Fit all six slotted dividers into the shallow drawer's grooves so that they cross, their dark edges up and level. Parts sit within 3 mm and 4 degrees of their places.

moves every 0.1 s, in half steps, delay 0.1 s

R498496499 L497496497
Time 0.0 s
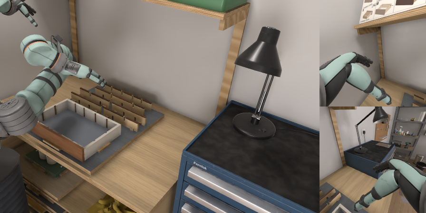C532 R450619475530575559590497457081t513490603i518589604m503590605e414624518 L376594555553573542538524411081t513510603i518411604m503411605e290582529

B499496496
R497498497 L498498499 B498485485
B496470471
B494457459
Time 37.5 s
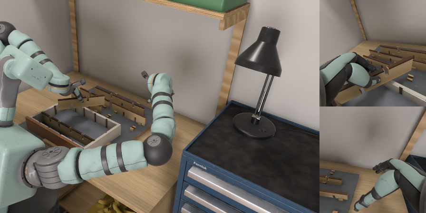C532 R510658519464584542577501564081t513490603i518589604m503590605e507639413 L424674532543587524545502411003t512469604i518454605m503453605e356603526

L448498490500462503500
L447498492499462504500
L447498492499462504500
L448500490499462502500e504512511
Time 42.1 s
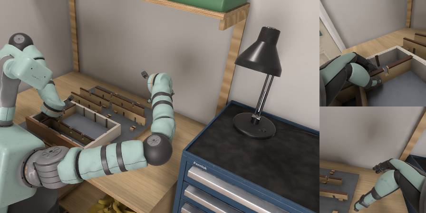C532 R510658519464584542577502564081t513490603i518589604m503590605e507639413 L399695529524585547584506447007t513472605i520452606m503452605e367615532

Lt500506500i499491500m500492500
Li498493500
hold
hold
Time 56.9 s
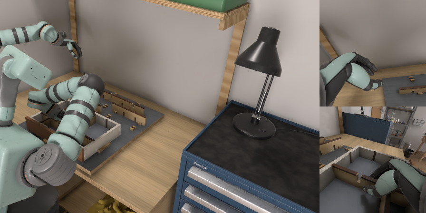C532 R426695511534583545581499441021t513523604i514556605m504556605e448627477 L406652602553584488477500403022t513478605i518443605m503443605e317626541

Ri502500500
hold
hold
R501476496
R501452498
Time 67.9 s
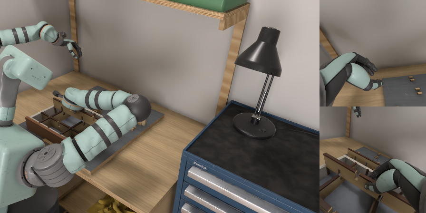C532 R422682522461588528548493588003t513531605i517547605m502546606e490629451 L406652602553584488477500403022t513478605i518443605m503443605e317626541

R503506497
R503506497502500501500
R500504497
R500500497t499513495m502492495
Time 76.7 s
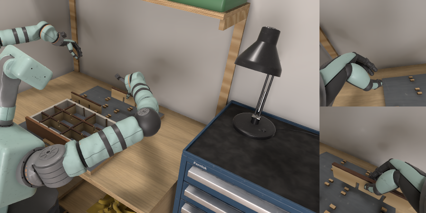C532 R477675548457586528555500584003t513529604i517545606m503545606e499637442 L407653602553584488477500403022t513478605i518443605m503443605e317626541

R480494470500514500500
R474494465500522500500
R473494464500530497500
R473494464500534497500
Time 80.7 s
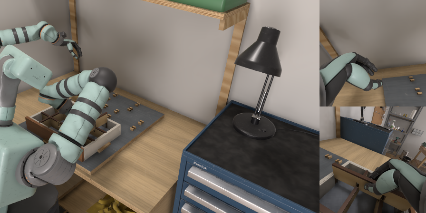C532 R441684501533587537583492444003t513529604i517545606m503545606e460614466 L406652602553584488477500403022t513478605i518443605m503443605e317626541

hold
hold
R498504496505500497500t502516494i500490496m500493497
R498510496508500494500t502519493i499488495m500492496
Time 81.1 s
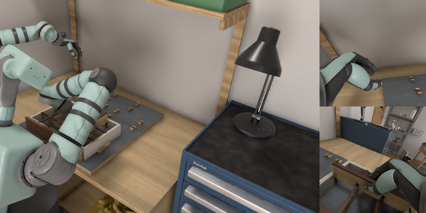C532 R441684501533587537583492444003t513529604i517545606m503545606e461615466 L406652602553584488477500403022t513478605i518443605m503443605e317626541

R498512496507500495500t502520492i499488494
R500512497
R500514497
R500514497
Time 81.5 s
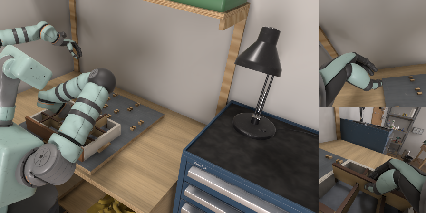C532 R440687501536584541582492444003t513529604i518545605m502544606e459617468 L406652602553584488477500403022t513478605i518443605m503443605e317626541

R500516497
R500518497
R500516497
R500514497
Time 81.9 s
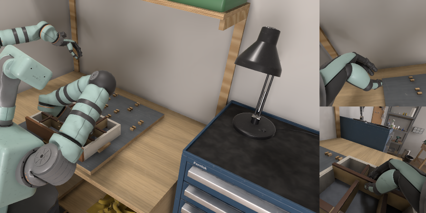C532 R440692501536584541582492444003t513530604i519545605m502544606e459620470 L406652602553584488477500403022t513478605i518443605m503443605e317626541

R500510497
R501504498t501515495i498491497m501494497
R501500498t500505499i499497499m501498499
R500500497t500499500i500501500m500501500
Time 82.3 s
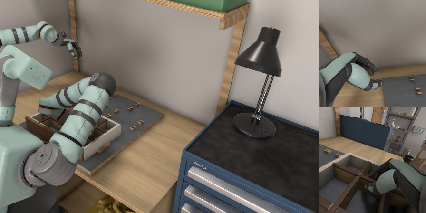C532 R440694501536584541582492444003t513530604i519545605m502545606e459622471 L406652602553584488477500403022t513478605i518443605m503443605e317626541

Rt500499500m500501500
Rt500498500i501502500m500502500
Rt500498500i501502500m500502500
Rt500495499i500507499m500507499
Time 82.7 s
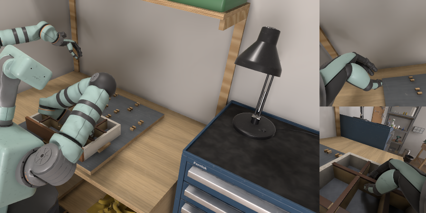C532 R440695501536584541582492444007t513528605i519547606m502546606e459622471 L406653602553584488477500403022t513478605i518443605m503443605e317626541

Rt500493500i499509500m500510499
Rt499496500
Rm501505500
Rm501501500
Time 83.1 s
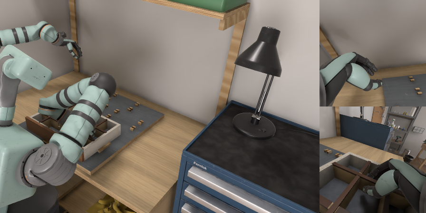C532 R440695501536584541582492444021t513522604i518555605m502555605e459622471 L406652602553584488477500403022t513478605i518443605m503443605e317626541

hold
hold
hold
R501476498 L502502491
R504452498500498500500e505474481 L506508484500502500500
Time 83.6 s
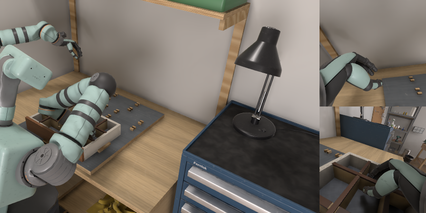C532 R440695501536584541582492444023t513521604i518556606m503557605e459622471 L406652602553584488477500403022t513478605i518443605m503443605e317626541

R513432500500492500500 L505510478
R527426502500486500500 L506514477500504500500
R540436505502476501500 L509516474502506501500
R553452508502468501500t500498500i500503500m500503500 L510520472500508503500
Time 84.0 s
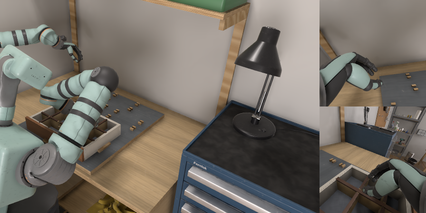C532 R444680502532584544587492451023t513521604i518556606m503557605e462612463 L408656598553584486475500403022t513478605i518443605m503443605e315627541

R563464511502466501500t500492500i500508500m500508500 L512524471500510503500e506500502
R565472513502466501500t500487500i500513500m500513500 L511526468500510503500
R565474513502464501500t500483500i500516500m500516500 L514524465502512501500
R566474511502464501500t500482500i500518500m500518500 L512526463500512500500
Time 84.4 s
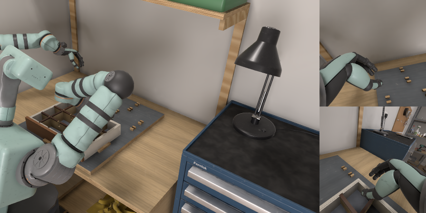C532 R457673505518584551597494475042t512512605i518566606m503567605e475608448 L410662592550585483468500405022t513478605i518443605m503443605e315627541

R566476511502464501500t501484500i500518499m500518500 L512528463499512502500
R567476514502464501500t500485499i499513499m500515500 L512528463500512503500
R567476514502464501500i499508498 L512528463500512503500
R567476514500466503500t500495499i500503499 L512528463502512501500
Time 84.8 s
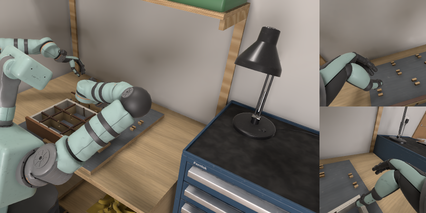C532 R471668509502584554600496503081t513493604i518588605m503588606e490612431 L413669584548585479460500409022t513478605i518443605m503443605e314628541

R567476514500466503500 L511528465502512501500
R567474514503464503500 L513528466500512503500
R567474514503464503500 L511528468500510503500
R567476514502464501500 L510526469502510501500
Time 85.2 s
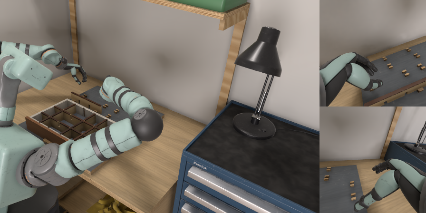C532 R486664512486584552596498529081t513489603i518588605m503590606e499620415 L416676577544586476452500412022t513478605i518443605m503443605e314630542

R562474516500464503500 L508524472500510500500
R562474516500466503500 L508520475500508500500
R562474516502468501500 L507518480499506502500
R561476515502472501500 L505516481
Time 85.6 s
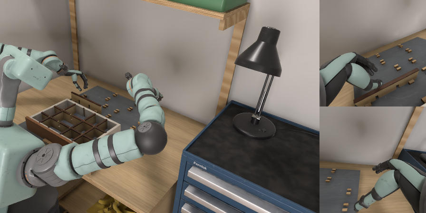C532 R498659515472584547586500551081t513489603i518588605m503590606e502626408 L417681572542587474447500415022t513478605i518443605m503443605e315631543

R552478512501482498500 L504514483500502500500
R539482509501490498500 L503510487
R520490504
L498498496
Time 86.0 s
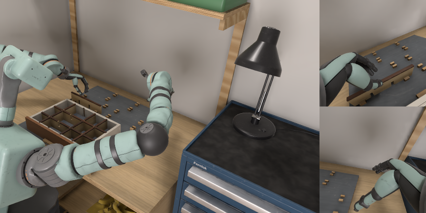C532 R510655518465583543577500564081t513489603i518588605m503590606e503628410 L419685569542587472445500416022t513478605i518443605m503443605e316632544

R498496499
hold
L498498499
hold
L498498499
R496496499 L497498500
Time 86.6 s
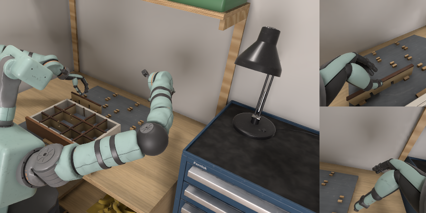C532 R511655518465583543577500564081t513489603i518588605m503590606e503628410 L419685569542587472445500416022t513478605i518443605m503443605e316632544

hold
hold
hold
L502514494
L508532491e519504508
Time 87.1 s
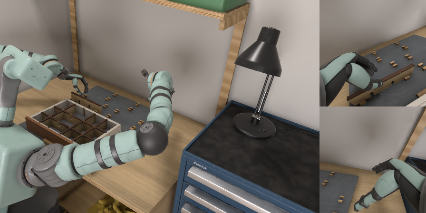C532 R510655518465583543577500564081t513489603i518588605m503590606e503628410 L418685569542587472445500416022t513478605i518443605m503443605e316632544

L509536492
L509530492
L506524492
L504518493502500501500
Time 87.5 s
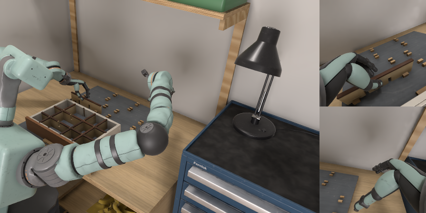C532 R510655518465583543577500564081t513489603i518588605m503590606e503628410 L421693568541587472445500417022t513478605i518443605m503443605e319633545

L501508496
L500502497
hold
Lt500495500i500503500m500503500
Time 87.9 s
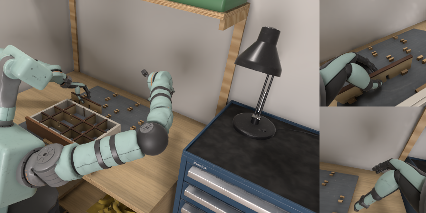C532 R510655518465583543577500564081t513489603i518588605m503590606e503628410 L421696567541587473445500417022t513478605i518443605m503443605e320634546

Lt500493500i500506500m500506500
hold
Lt500494500i500506500m500506500
Lt500494500i500506500m500506500
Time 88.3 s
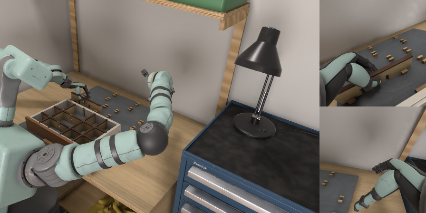C532 R510655518465583543577500564081t513489603i518588605m503590606e503628410 L421696567541587473445500417013t513473605i518447606m503447606e320634546

Lt500494500i500506500m500506500
Lt500499499i500505499m500501499
Lt500493497i499504498m500502498
Lt501487495i499506497m500503498
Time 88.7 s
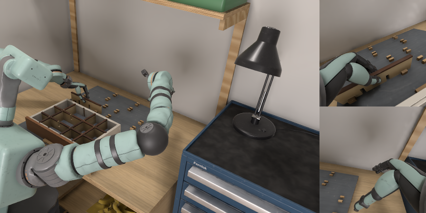C532 R510655518465583543577500564081t513489603i518588605m503590606e503628410 L421696567541587473445500417005t513470606i518453606m503452606e320634546

Lt502483494i499508497m500505498
L498494499i499509497
L498488499t502486495
L498480499i499510496
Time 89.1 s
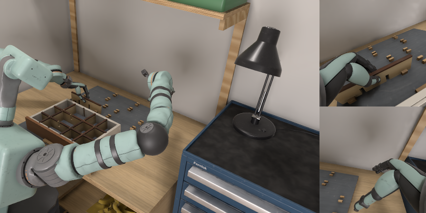C532 R510655518465583543577500564081t513489603i518588605m503590606e503628410 L421696567541587473445500417003t513468604i518452606m503452605e320634546

L498466496
L498450496
L500436497
L498428499
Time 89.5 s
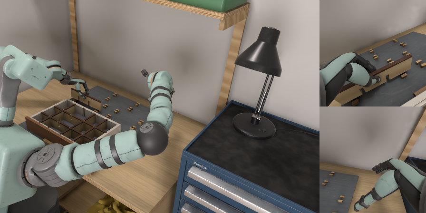C532 R510655518465583543577500564081t513489603i518588605m503590606e503628410 L421689567541587473445500416003t513468605i517453606m503452605e319632545

L498434499
L500446497
L500468497
hold
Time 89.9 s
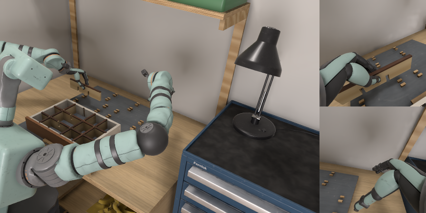C532 R510655518465583543577500564081t513489603i518588605m503590606e503628410 L421676567541587473445500416003t513468605i517453606m503452605e318628543

hold
hold
L494496485501494498500e501490496
L492494472501486498500
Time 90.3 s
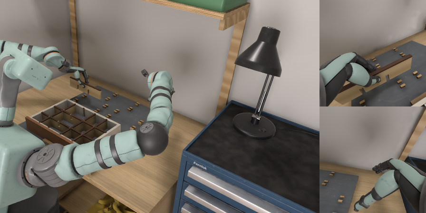C532 R510655519465583543577500564081t513489603i518588605m503590606e503628410 L421675567541587473445500416003t513468605i517453606m503452605e318628543

L491492464500478500500
L491494464500472503500
L493496465502466501500
L491496464502464501500t501486495i500509496
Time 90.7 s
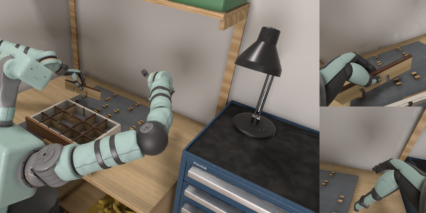C532 R510655518465583543577500564081t513489603i518588605m503590606e503628410 L420674560545587482462500408003t513468605i517453606m503452605e316625541

L491494461502464501500
L491496461502464501500
L491496461502462501500
L492496462502462501500
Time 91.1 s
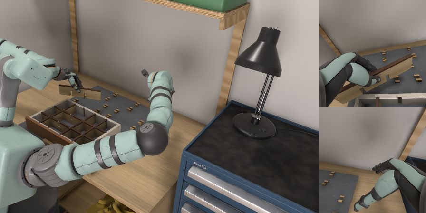C532 R510655518465583543577500564081t513489603i518588605m503590606e503628410 L418674553548588496489502401003t512468605i518453605m503452606e320621540

L492496462502464501500
L491498461500464503500e557466488
L491498461499464502500e561466483
L494496461500464503500
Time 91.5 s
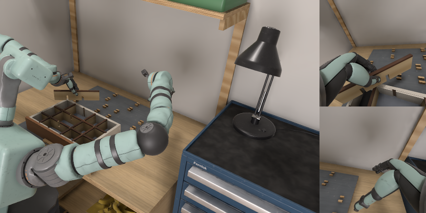C532 R510655518465583543577500564081t513489603i518588605m503590606e503628410 L416674545546588510517502401003t512468605i518453605m503452606e330614537

L492498462500464503500
L492498462500464503500
L492496462499462502500
L492496462499462502500
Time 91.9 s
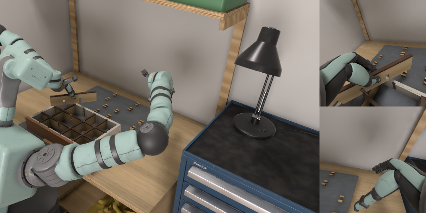C532 R510655518465583543577500564081t513489603i518588605m503590606e503628410 L415674537541589523543503410003t512468605i518453605m503452606e343607533

L492498462500464503500
L494498464500464503500
L493500465499464502500
L491502464499464502500
